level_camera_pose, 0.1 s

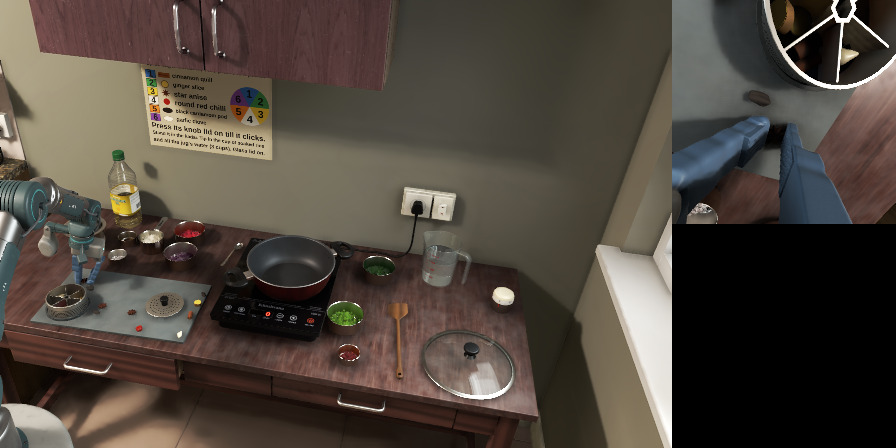R -705 1119 1373, -19 98 -1, -98 -19 -7, 19. Base. Camera 1142, 3 54 84, 100 -5 0
R324780593481598499402481493019 B500500500

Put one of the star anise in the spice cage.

R324779593481598499402481494017
